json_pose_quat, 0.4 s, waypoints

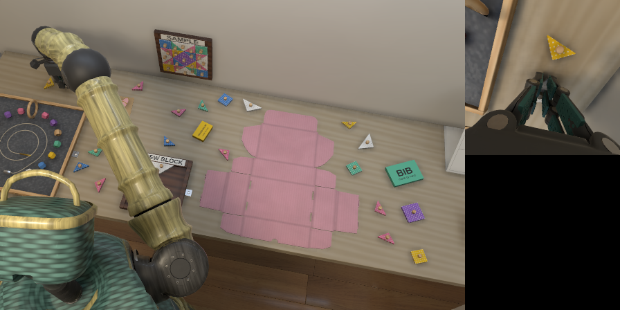R 947 -16 829, 0 0 -100, 93 -37 0, 10. Base. Camera -234 -212 2251, 44 -18 -88, -33 -94 3
{"arm": {"position": [0.947, -0.016, 0.829], "rotation": [0.002, 0.827, 0.562, 0.000], "gripper": 0.010}, "base": [0.000, 0.000, 0.000]}

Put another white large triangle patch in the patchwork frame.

{"arm": {"position": [0.916, -0.027, 0.883], "rotation": [-0.002, 0.848, 0.530, 0.001], "gripper": 0.006}}
